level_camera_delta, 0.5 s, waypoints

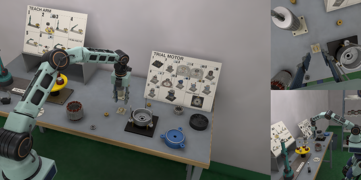R -51 963 1107, 1 100 0, 96 -1 -28, 47. Base. Camera 1057, 2 63 78, 100 -3 0

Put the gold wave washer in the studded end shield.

R501563500501500500500
